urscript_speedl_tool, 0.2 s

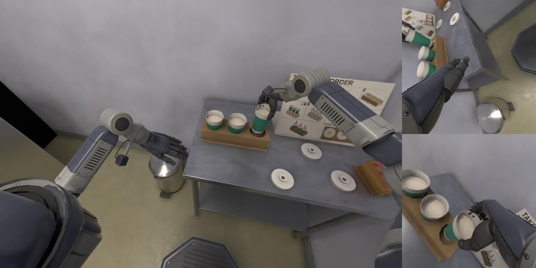R 271 456 506, 0 100 0, -16 0 99, 68, tips 15 9 125, 21 91 126, 4 92 125, -13 88 122, -27 88 110. L -166 547 338, -19 97 15, -98 -19 -5, 29, tips 56 -104 74, 27 -143 97, 5 -153 101, -18 -145 97, -40 -123 85. Base. Camera 648, 0 77 64, 100 0 0

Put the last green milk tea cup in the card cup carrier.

speedl(in_tool([0.000, 0.000, 0.000, 0.00, 0.00, 0.00]), a=5) # right
rq_move(114) # right
set_thumb([0.000, 0.000, 0.000]) # right
set_index([0.000, 0.000, 0.000]) # right
set_middle([0.000, 0.000, 0.000]) # right
set_ring([0.000, 0.000, 0.000]) # right
set_little([0.000, 0.000, 0.000]) # right
speedl(in_tool([0.000, 0.000, 0.000, 0.00, 0.00, 0.00]), a=5) # left
rq_move(177) # left
set_thumb([0.000, 0.000, 0.000]) # left
set_index([0.000, 0.000, 0.000]) # left
set_middle([0.000, 0.000, 0.000]) # left
set_ring([0.000, 0.000, 0.000]) # left
set_little([0.000, 0.000, 0.000]) # left
set_base([0.000, 0.000, 0.00])
